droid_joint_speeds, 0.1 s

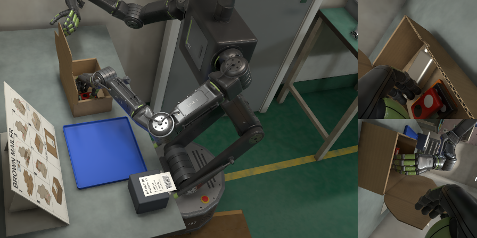R joints 35 38 10 75 97 -97 -139, 549 -364 986, 80 45 -41, -49 87 1, 69, tips 15 5 124, 21 89 126, 4 88 125, -12 89 122, -28 91 109. L joints 61 16 -75 88 64 -53 -25, 487 -103 844, 26 1 -97, -5 100 -1, 51, tips 16 -15 124, 20 -81 126, 4 -81 126, -12 -78 122, -27 -80 109. Torso joints 408. Base. Camera 776 1087 2112, -36 -58 -73, -92 34 19

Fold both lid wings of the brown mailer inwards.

[0.00, 0.00, 0.00, 0.00, 0.00, 0.00, 0.00, 0.28, 0.000, 0.000, 0.000, 0.000, 0.000, 0.000, 0.000, 0.000, 0.000, 0.000, 0.000, 0.000, 0.000, 0.000, 0.000, 0.00, 0.00, 0.00, 0.00, 0.00, 0.00, 0.00, 0.45, 0.000, 0.000, 0.000, 0.000, 0.000, 0.000, 0.000, 0.000, 0.000, 0.000, 0.000, 0.000, 0.000, 0.000, 0.000, 0.000, 0.000, 0.000, 0.00]
